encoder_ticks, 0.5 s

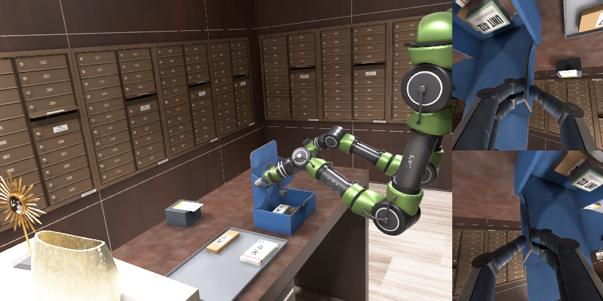R joints 0 5 110 -20 -54 -95, 674 -193 202, 72 39 -57, -48 88 0, 0, tips 0 -9 144, 12 8 146, -12 5 146. L joints -17 8 106 -35 -60 -79, 675 70 202, 71 -40 -58, 49 87 0, 0, tips 0 9 144, 12 -7 146, -12 -5 145. Torso joints 708. Base. Camera -17 1240 723, 57 -78 -26, -82 -56 -10
2044,2108,3297,1826,1436,972,0,0,-9,144,12,8,146,-12,5,146,1853,2140,3257,1649,1365,1155,0,0,9,144,12,-7,146,-12,-5,145,708,0,0,2048

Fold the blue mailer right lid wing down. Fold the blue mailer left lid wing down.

1955,2054,3320,1624,1402,1189,0,0,2,139,12,-4,141,-12,1,144,1762,2114,3249,1484,1288,1342,0,0,-1,140,12,5,140,-12,-3,144,708,0,0,2048
